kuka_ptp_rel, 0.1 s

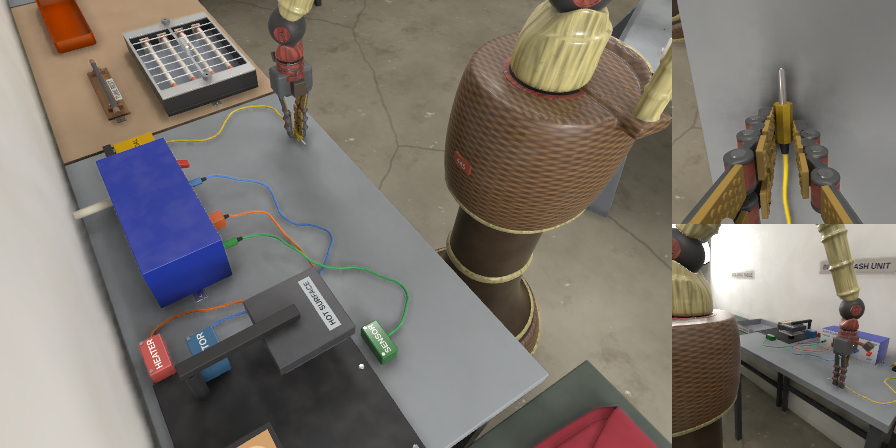R joints 36 35 34 88 1 22 -132, 482 -332 23, 1 0 -100, 100 10 1, 15. Torso joints 373. Base. Camera 787 594 802, -26 -58 -77, -91 42 -1

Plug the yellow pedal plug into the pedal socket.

PTP_REL {A1 -0.15, A2 -0.93, A3 -0.25, A4 0.50, A5 -0.09, A6 0.67, A7 2.73}
GRIP(8.6)
